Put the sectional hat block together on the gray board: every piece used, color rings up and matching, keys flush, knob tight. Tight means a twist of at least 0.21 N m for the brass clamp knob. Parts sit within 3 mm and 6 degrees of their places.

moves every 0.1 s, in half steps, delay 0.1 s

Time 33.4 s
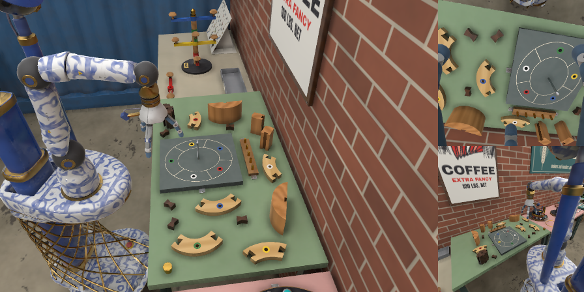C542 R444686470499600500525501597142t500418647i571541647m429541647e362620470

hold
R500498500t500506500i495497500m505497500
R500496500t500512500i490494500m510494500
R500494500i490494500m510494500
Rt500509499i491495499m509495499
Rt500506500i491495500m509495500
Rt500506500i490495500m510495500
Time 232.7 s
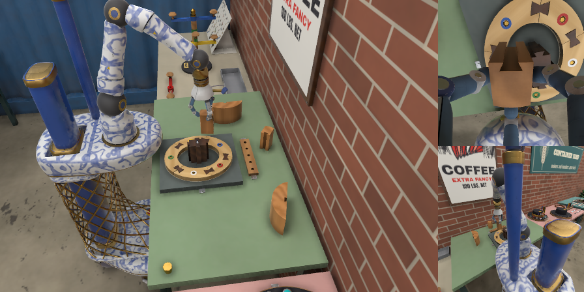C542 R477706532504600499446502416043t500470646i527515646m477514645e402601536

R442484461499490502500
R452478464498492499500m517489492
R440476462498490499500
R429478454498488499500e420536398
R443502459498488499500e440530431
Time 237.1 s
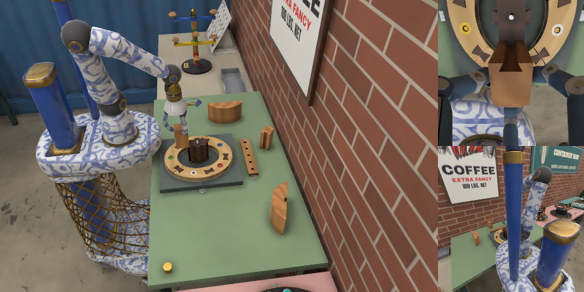C542 R455713517501600501460501408043t500470646i527515646m476513645e390604499

R499546502
R500566503500502500500
R502572501e567500518
R503558500500502497500e555512480
R498534499e532510479
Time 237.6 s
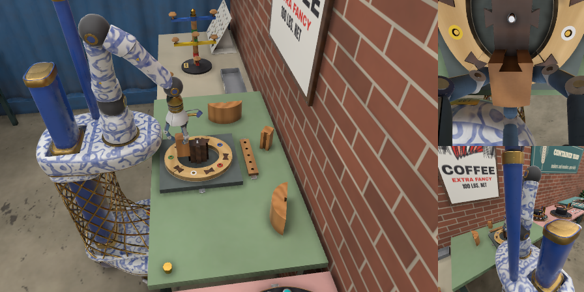C542 R455727518500600501459501409043t500469646i527515646m476513645e401603505

R500516500e516506493
R499510502
R500510500
R500510500
R500510500
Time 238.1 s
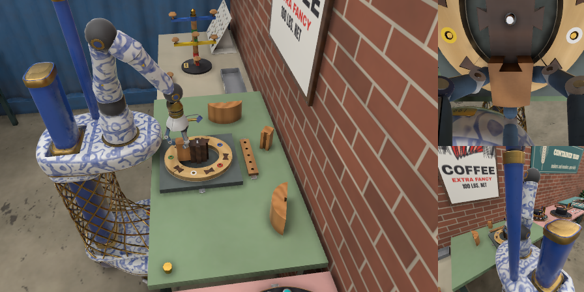C542 R455732518501600501459502409043t500469646i527515646m476513645e407605502

R500510500t501522491m510491496
R500510500
R500510500
R500510500
R500510500t501516494i483484491m507494497
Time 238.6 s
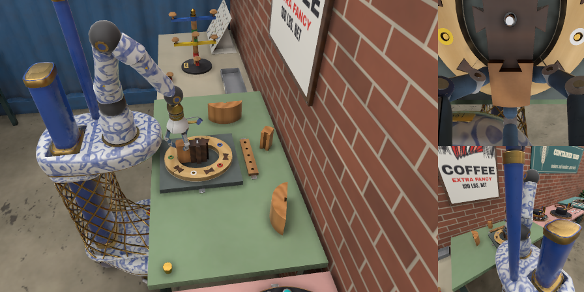C542 R455735518501600501459502409043t500469646i527515646m476513646e410606500

R500506500t500505498i495495498m502498499
Rt500499500i501500500m499500500
Rt500499500i501501500m499501500
Rt500499500i501501500m498501500
Rt500498500i502501500m498501500
Rt500495500i504502500m494504500
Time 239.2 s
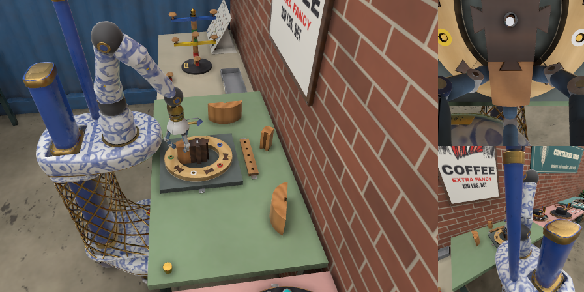C542 R455736518502600501459502409049t500466646i529517646m474514646e411606500

Rt500495500i504502500m494504500
Rt500497500
Ri501501500m497503500
hold
hold
R500486500
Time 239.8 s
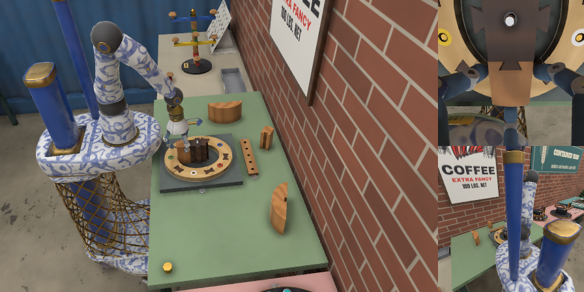C542 R455736518502600501459502409060t500462646i533519646m468518646e411606500

R500472500
R497466500
R500464500499496502500
R500458500500480503500
R503456500502462501500t500497500i503502500m497502500
